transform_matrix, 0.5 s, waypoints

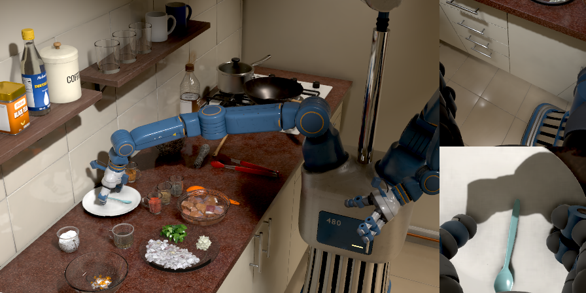R 328 -799 31, 3 -31 -95, -99 -12 1, 66, tips 0 -44 114, 15 43 115, -15 45 115. L 390 67 211, 40 -75 -53, -87 -49 4, 115, tips 0 72 116, 15 -71 117, -15 -71 117. Camera 1872 283 1191, -81 -35 -47, -40 92 1
right matrix: 0.118 -0.993 0.028 0.328 -0.943 -0.121 -0.309 -0.799 0.310 0.010 -0.951 0.031; gripper: 0.066; thumb: 0.000 -0.044 0.114; index: 0.015 0.043 0.115; middle: -0.015 0.045 0.115
left matrix: 0.294 -0.868 0.399 0.390 -0.441 -0.494 -0.750 0.067 0.848 0.045 -0.528 0.211; gripper: 0.115; thumb: 0.000 0.072 0.116; index: 0.015 -0.071 0.117; middle: -0.015 -0.071 0.117

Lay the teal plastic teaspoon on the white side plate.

right matrix: 0.146 -0.987 0.063 0.327 -0.907 -0.159 -0.390 -0.777 0.395 0.000 -0.919 0.087; thumb: 0.000 -0.045 0.114; middle: -0.016 0.044 0.115
left matrix: 0.294 -0.868 0.400 0.390 -0.441 -0.494 -0.749 0.066 0.848 0.044 -0.528 0.211
